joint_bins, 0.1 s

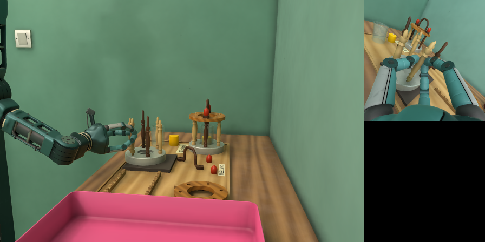R joints -8 -13 77 92 -85 -27, 334 251 122, 61 79 0, 79 -61 0, 6, tips 0 -22 152, 6 3 151, -5 3 152. Torso joints 775. Base. Camera 849 -670 387, -34 92 -21, 94 35 1

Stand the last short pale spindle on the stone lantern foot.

128 130 123 128 128 125 42 128 128 128 128 128 128 128 128 128 128 128 128 128
